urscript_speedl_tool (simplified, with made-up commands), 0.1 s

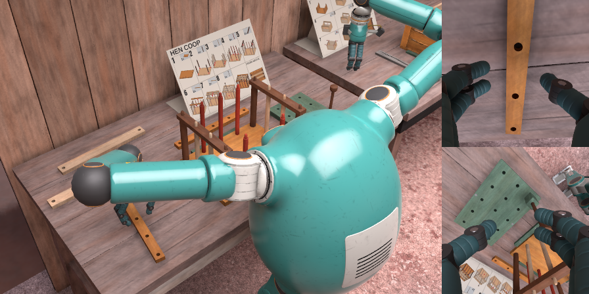R 434 854 1423, -1 100 0, -9 0 -100, 41, tips 0 -30 145, 12 28 147, -12 29 146. L -264 1117 976, -1 100 -1, 86 2 51, 55, tips 0 36 145, 12 -35 147, -12 -36 147. Base. Camera 1179, -1 65 76, 100 1 0

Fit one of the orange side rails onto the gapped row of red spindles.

right: speedl(in_tool([0.000, 0.000, 0.000, 0.00, 0.00, 0.00]), a=5)
right: rq_move(171)
right: set_thumb([0.000, 0.000, 0.000])
right: set_index([0.000, 0.000, 0.000])
right: set_middle([0.000, 0.000, 0.000])
left: speedl(in_tool([0.010, 0.004, 0.036, 0.00, 0.00, 0.00]), a=5)
left: rq_move(148)
left: set_thumb([0.000, -0.026, 0.000])
left: set_index([0.000, 0.030, 0.001])
left: set_middle([0.000, 0.027, 0.000])
set_base([0.000, 0.000, 0.00])
